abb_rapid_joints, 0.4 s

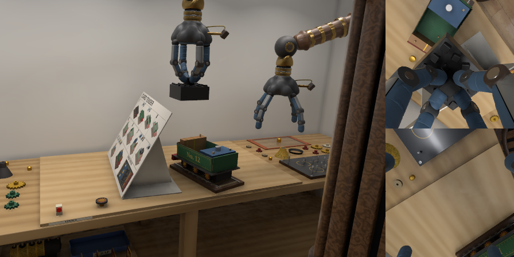R joints 48 91 -114 119 78 -69 -32, 568 -202 198, 0 0 -100, -24 97 0, 195, tips 0 -107 179, 107 0 179, 0 107 179, -107 0 179. L joints 49 90 -90 121 90 -90 76, 577 174 367, -1 1 -100, -100 -7 1, 20, tips 0 20 178, 20 1 179, 0 -20 179, -20 1 179. Torso joints 494. Base. Camera -449 611 479, 88 -39 -25, -40 -92 5
T_ROB_R: MoveAbsJ [48.3,91.0,-114.1,118.6,78.4,-68.6,-31.7], vmax, fine, tool0;
T_ROB_R: g_MoveTo 194.9;
T_ROB_R: Set_thumb [0.0,-107.4,178.8];
T_ROB_R: Set_index [107.1,0.2,179.0];
T_ROB_R: Set_middle [-0.2,107.1,179.0];
T_ROB_R: Set_ring [-107.3,-0.1,179.1];
T_ROB_L: MoveAbsJ [49.1,90.3,-90.1,120.9,90.4,-90.3,75.9], vmax, fine, tool0;
T_ROB_L: g_MoveTo 20.4;
T_ROB_L: Set_thumb [0.0,20.4,177.8];
T_ROB_L: Set_index [19.7,0.6,178.7];
T_ROB_L: Set_middle [0.0,-19.6,178.7];
T_ROB_L: Set_ring [-20.0,0.5,178.7];
Set_torso [493.6];
Set_base [0.0,0.0,0.0];

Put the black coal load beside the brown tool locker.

T_ROB_R: MoveAbsJ [48.4,91.0,-114.2,118.6,78.3,-68.5,-31.7], vmax, fine, tool0;
T_ROB_R: g_MoveTo 194.7;
T_ROB_R: Set_thumb [0.0,-107.8,178.5];
T_ROB_R: Set_index [106.6,0.1,179.0];
T_ROB_R: Set_middle [-0.2,107.2,178.9];
T_ROB_R: Set_ring [-107.0,-0.1,178.8];
T_ROB_L: MoveAbsJ [43.1,85.1,-96.5,118.5,82.5,-86.6,86.4], vmax, fine, tool0;
T_ROB_L: g_MoveTo 5.4;
T_ROB_L: Set_thumb [0.0,9.9,171.8];
T_ROB_L: Set_index [1.6,0.3,168.3];
T_ROB_L: Set_middle [0.0,-1.8,168.4];
T_ROB_L: Set_ring [-1.9,0.2,168.3];
